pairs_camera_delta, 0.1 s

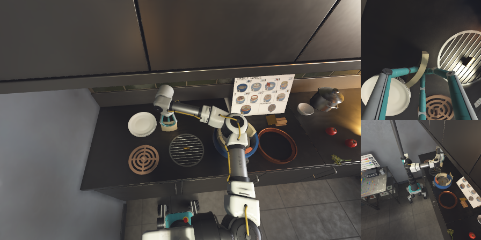R -77 28 1019, 1 55 83, 10 83 -55, 9, tips 0 -14 198, 4 8 197, -4 8 197. Base. Head -6 56. Camera 1853, 0 -55 -83

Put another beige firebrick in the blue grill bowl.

position x=+1 y=-13 z=-20 rotation rx=-0.1 ry=+0.2 rz=+0.4 grip=+24 thumb thumb_x=+0 thumb_y=+32 thumb_z=-14 index index_x=-23 index_y=-25 index_z=-16 middle middle_x=+24 middle_y=-25 middle_z=-16 | base forward=+0 left=+0 turn_left=+0.0 | head pan=+0.1 tilt=-0.1
